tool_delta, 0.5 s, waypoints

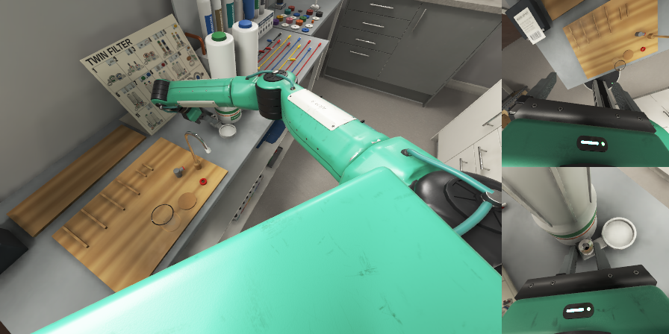R -158 544 595, 57 76 32, 49 -1 -87, 33. L -418 197 115, 0 100 0, 90 0 43, 110. Base. Head -25 57. Camera 581, 0 84 55, 100 0 0

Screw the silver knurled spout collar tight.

R503507502569500419500 L499501500500500500500 B500500500 E500500
